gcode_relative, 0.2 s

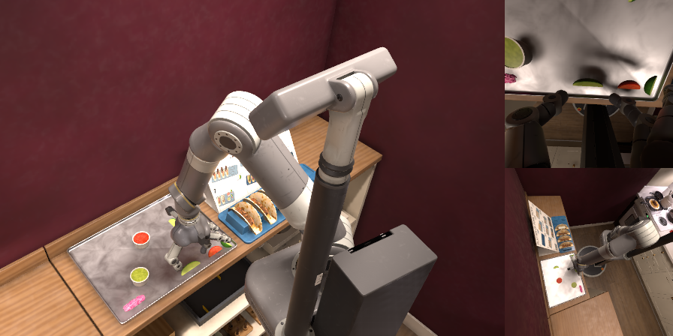R 382 224 948, 0 0 -100, 25 -97 0, 74, tips 0 -50 176, 30 124 157, 0 47 178, -30 125 157. Base. Camera -422 524 2083, 63 -39 -67, -48 -87 5

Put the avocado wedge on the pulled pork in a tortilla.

G91 G1 X0.0 Y-0.8 Z-7.9 A0.0 B0.0 C0.0 S64.2
